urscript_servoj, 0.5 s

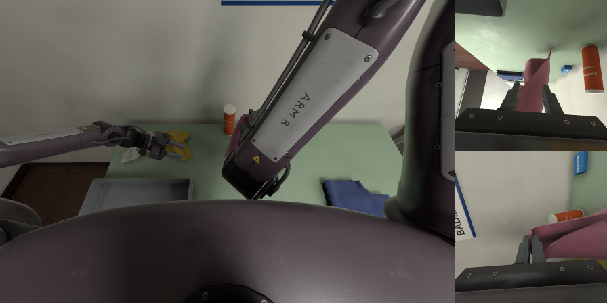R joints 136 -13 -129 140 -84 -38 157, 445 -76 470, 91 1 -41, -41 -1 -91, 4. L joints 81 66 -122 94 -20 42 37, 433 204 252, 1 -82 -57, 100 0 0, 40. Torso joints 935. Base. Head 0 62. Camera 120 3 846, 47 0 -88, 0 -100 0
servoj([2.3667, -0.2334, -2.2448, 2.4412, -1.4647, -0.6697, 2.7482]) # right
rq_move(245) # right
servoj([1.4096, 1.1562, -2.1313, 1.6379, -0.3450, 0.7297, 0.6385]) # left
rq_move(163) # left
set_torso([0.935])
set_base([0.000, 0.000, 0.0000])
set_head([0.0008, 1.0822])

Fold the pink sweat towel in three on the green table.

servoj([2.3617, -0.2440, -2.2509, 2.4378, -1.4690, -0.6739, 2.7607]) # right
rq_move(255) # right
servoj([1.3983, 1.1541, -2.1224, 1.6331, -0.3467, 0.7298, 0.6344]) # left
set_torso([0.944])
set_base([0.000, 0.000, 0.0001])
